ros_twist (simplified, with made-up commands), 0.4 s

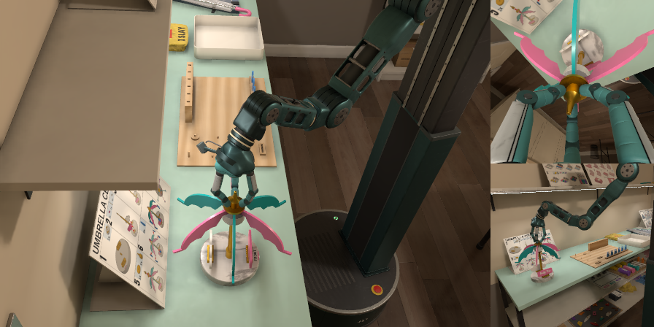R 602 214 279, 1 21 -98, -98 -19 -6, 25, tips 0 -21 153, 19 11 153, -18 10 153. Base. Camera 881 903 1183, -27 -64 -72, -94 32 7

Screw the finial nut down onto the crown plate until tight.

twist: {linear: {x: -0.002, y: 0.001, z: 0.000}, angular: {x: 0.00, y: 0.02, z: -1.65}}
gripper: {position: 0.008}
thumb: {thumb_x: 0.000, thumb_y: 0.032, thumb_z: -0.014}
index: {index_x: -0.041, index_y: -0.024, index_z: -0.017}
middle: {middle_x: 0.027, middle_y: -0.015, middle_z: -0.020}
cmd_vel: {linear: {x: 0.000, y: 0.000}, angular: {z: 0.000}}
